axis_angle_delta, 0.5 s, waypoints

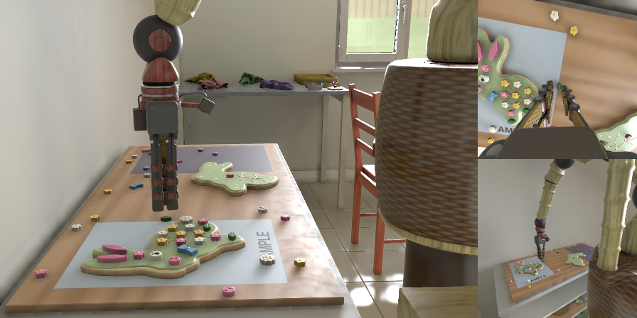R 540 339 60, 1 0 -100, 56 -83 0, 18. Base. Camera 119 1092 353, 33 -91 -25, -94 -34 -1

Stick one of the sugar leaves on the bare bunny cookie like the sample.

position: 0.0 -0.3 -1.8; rotation: -0.03 0.02 -1.00 5.3
